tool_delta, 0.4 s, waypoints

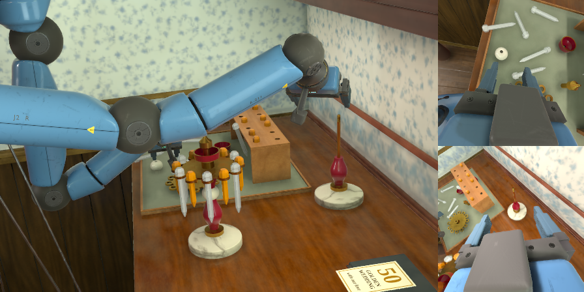R 197 326 1076, 29 61 74, 93 0 -36, 94. L -205 551 1405, -12 68 72, 99 0 17, 54. Base. Camera 637, -3 36 93, 100 8 0

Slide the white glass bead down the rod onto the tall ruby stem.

R500500500 L508477537515500487500 B500500500
